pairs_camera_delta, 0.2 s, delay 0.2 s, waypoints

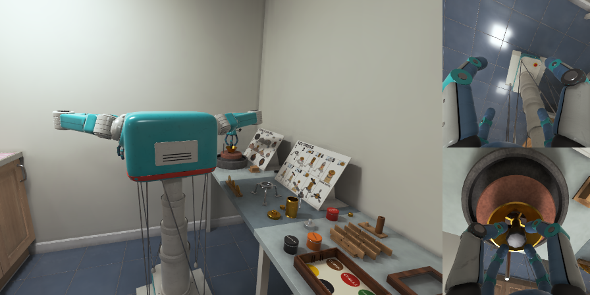R 81 -27 1686, -2 98 22, -13 22 -97, 38, tips 0 -26 123, 26 0 123, 0 26 124, -26 0 123. L -566 46 1296, -3 97 25, 13 -24 96, 106, tips 0 60 123, 60 0 123, 0 -59 123, -60 0 123. Base. Camera 532, 2 -97 -23

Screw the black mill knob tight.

R: position x=+0 y=+0 z=+1 rotation rx=+0.2 ry=-9.7 rz=-2.4 grip=-14 thumb thumb_x=+0 thumb_y=+10 thumb_z=+0 index index_x=-10 index_y=+0 index_z=+0 middle middle_x=+0 middle_y=-6 middle_z=+0 ring ring_x=+10 ring_y=+0 ring_z=+0 | L: position x=+0 y=+0 z=-1 rotation rx=-0.2 ry=+0.0 rz=+0.0 grip=+1 thumb thumb_x=+0 thumb_y=+0 thumb_z=+0 index index_x=+0 index_y=+0 index_z=-1 middle middle_x=+0 middle_y=+0 middle_z=+0 ring ring_x=+0 ring_y=+0 ring_z=-1 | base forward=+0 left=+0 turn_left=+0.0
